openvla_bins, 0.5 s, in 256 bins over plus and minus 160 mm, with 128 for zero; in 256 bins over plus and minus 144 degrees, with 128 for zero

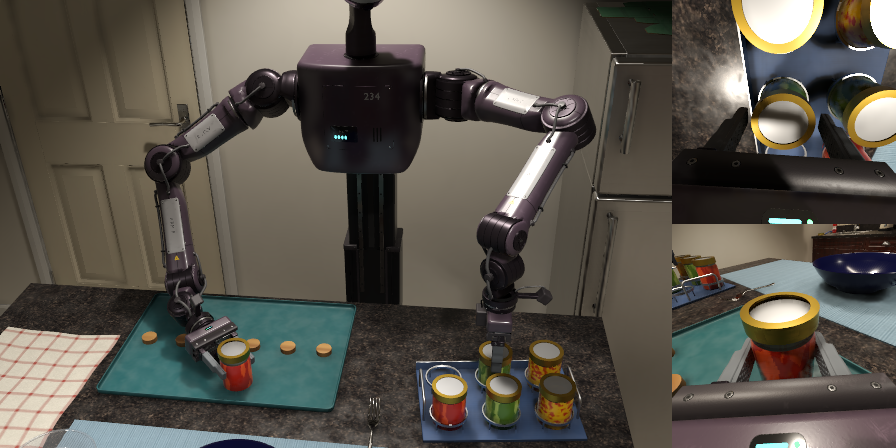R -218 307 1600, 65 52 -56, -76 35 -55, 63. L 332 267 1533, 5 87 50, -16 50 -85, 82. Base. Camera 1101, -4 -87 -49

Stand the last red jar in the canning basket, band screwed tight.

138 107 130 128 128 128 115 112 103 121 128 120 123 189 128 128 128
